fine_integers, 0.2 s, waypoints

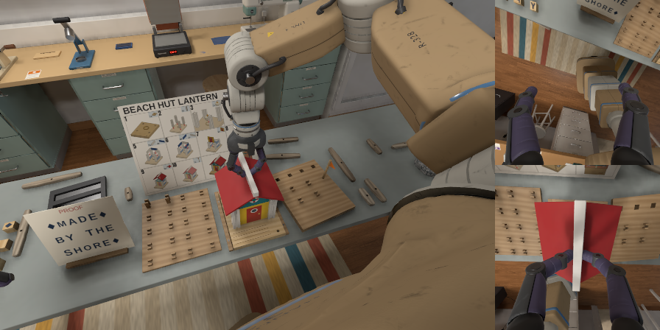R 391 -304 189, 0 -1 -100, -36 -93 1, 7, tips 0 -12 145, 0 12 146. L 342 222 345, 1 0 -100, 0 -100 0, 126, tips 0 75 146, 0 -74 147. Base. Head -38 48. Camera 61 -49 676, 53 -41 -74, -62 -79 -1
39101,-30444,18889,30756,-5780,1,729,0,-1190,14493,0,1199,14562,34193,22225,34486,-31392,-4,-94,12610,0,7455,14602,0,-7400,14657,0,0,0,-6647,8402

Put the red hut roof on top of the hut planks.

39042,-30437,18690,30754,-5778,11,0,0,1189,13181,0,-2273,12455,34190,22239,34482,-31387,-4,-79,12610,0,7455,14602,0,-7400,14657,-26,-13,-6,-6640,8403
